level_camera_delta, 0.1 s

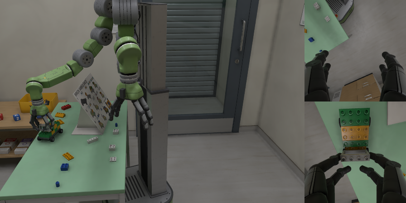R -618 699 1247, 0 100 0, 98 0 -19, 58, tips 18 -37 147, 18 37 146, -18 18 144, -18 -19 144. L -80 426 820, 0 100 0, 89 0 -47, 126, tips 18 74 147, 18 -74 147, -18 -74 147, -18 74 147. Base. Camera 1507, 0 40 92, 100 0 0

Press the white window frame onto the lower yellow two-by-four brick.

R500499500500500500485t500512498i500482497m500500500r500501500 L500500500500500500500 B500500500
